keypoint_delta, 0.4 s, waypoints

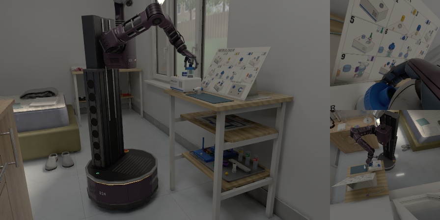R 162 96 1428, 3 100 2, 92 -2 -38, 43, tips 12 7 105, 20 63 105, 6 63 106, -9 35 47, -18 35 43. Base. Camera 1024, 0 25 97, 100 1 0

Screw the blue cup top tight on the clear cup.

R498499500520500502482501494t504515499i499492499m500492498r500500500l500500500 B500500500
